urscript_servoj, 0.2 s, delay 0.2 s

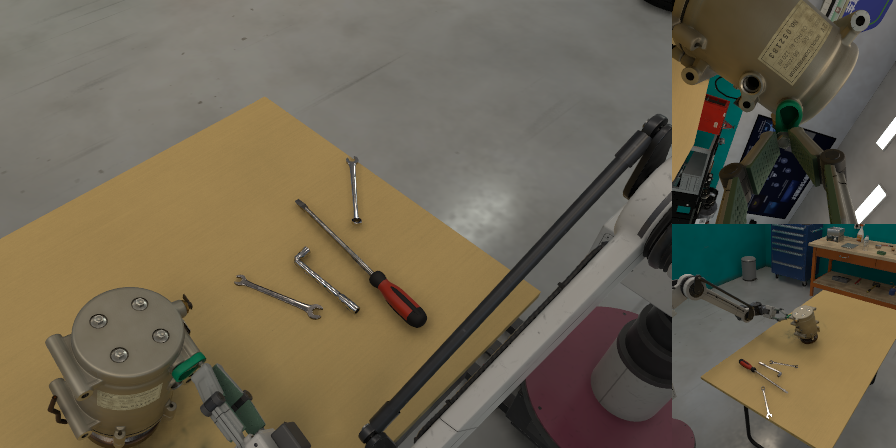R joints 8 68 132 -98 86 149, 830 -356 926, -7 -99 14, 53 8 84, 12. Torso joints 222. Camera 940 -17 1580, -45 -48 -76, -74 68 1
servoj([0.1337, 1.1850, 2.2959, -1.7103, 1.5034, 2.5981])
rq_move(231)
set_torso([0.222])

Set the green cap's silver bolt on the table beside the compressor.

servoj([0.1345, 1.1869, 2.2943, -1.7116, 1.5023, 1.6146])
rq_move(239)
